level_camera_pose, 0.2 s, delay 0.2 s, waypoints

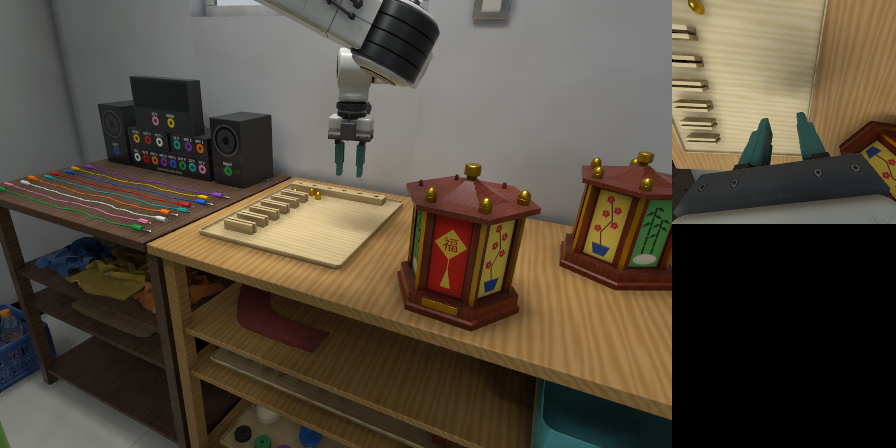R 38 260 941, 0 100 0, 98 0 -21, 36. Base. Camera 415, 1 39 92, 100 -3 0
R510565485500600500598500479036 B500500500

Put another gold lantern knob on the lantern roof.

R501574508500600500599500484036 B500499501
